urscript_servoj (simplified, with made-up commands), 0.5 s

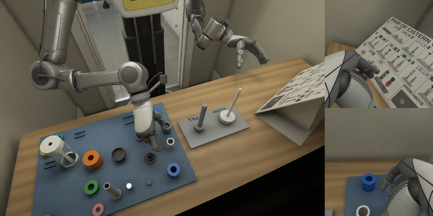R joints 26 37 -56 119 1 -80 108, 585 -118 85, 22 39 -89, 87 -49 0, 36, tips 13 15 127, 17 87 129, 6 47 80, -11 43 71. L joints -32 18 -20 132 -54 -60 141, 399 361 133, 89 -6 -46, -7 -100 0, 104, tips 9 10 133, 25 -112 135, 6 -113 135, -11 -113 131. Torso joints 785. Base. Camera 845 -191 600, -59 18 -79, 33 94 -3
right: servoj([0.4547, 0.6503, -0.9749, 2.0778, 0.0218, -1.4045, 1.8910])
right: rq_move(167)
right: set_thumb([0.013, 0.015, 0.127])
right: set_index([0.017, 0.087, 0.129])
right: set_middle([0.006, 0.047, 0.080])
right: set_ring([-0.011, 0.043, 0.071])
left: servoj([-0.5575, 0.3107, -0.3458, 2.3098, -0.9437, -1.0471, 2.4629])
left: rq_move(0)
left: set_thumb([0.009, 0.010, 0.133])
left: set_index([0.025, -0.112, 0.135])
left: set_middle([0.006, -0.113, 0.135])
left: set_ring([-0.011, -0.113, 0.131])
set_torso([0.785])
set_base([0.000, 0.000, 0.0000])

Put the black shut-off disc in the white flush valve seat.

right: servoj([0.3929, 0.7773, -0.9203, 1.9705, 0.0852, -1.0728, 1.8093])
right: rq_move(179)
right: set_thumb([0.014, 0.019, 0.124])
right: set_index([0.017, 0.082, 0.126])
right: set_middle([0.007, 0.047, 0.080])
right: set_ring([-0.011, 0.043, 0.072])
left: servoj([-0.5575, 0.3096, -0.3458, 2.3071, -0.9456, -1.0464, 2.4647])
left: set_middle([0.007, -0.113, 0.135])
set_base([0.000, 0.000, 0.0001])
